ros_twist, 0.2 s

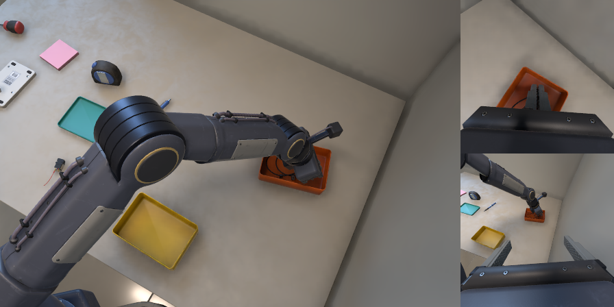R 466 73 351, 36 70 -62, 93 -32 17, 110. L 673 404 42, 52 0 -86, -1 -100 0, 3. Camera 379 118 852, 11 40 -91, 98 -21 3

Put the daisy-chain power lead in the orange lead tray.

right_twist: {linear: {x: 0.000, y: 0.000, z: 0.000}, angular: {x: 0.00, y: 0.00, z: 0.00}}
right_gripper: {position: 0.110}
left_twist: {linear: {x: 0.015, y: 0.034, z: -0.042}, angular: {x: 0.00, y: 0.00, z: 0.00}}
left_gripper: {position: 0.006}
